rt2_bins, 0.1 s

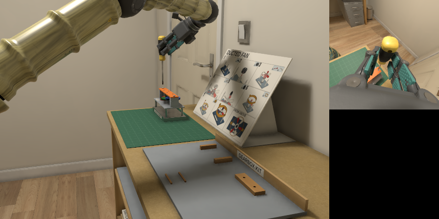R 973 -207 268, 3 79 -61, 100 -4 -1, 32. Base. Camera -169 -917 360, 82 52 -25, 53 -85 -1

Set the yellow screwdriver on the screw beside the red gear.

0 128 128 125 128 128 128 210 128 128 128
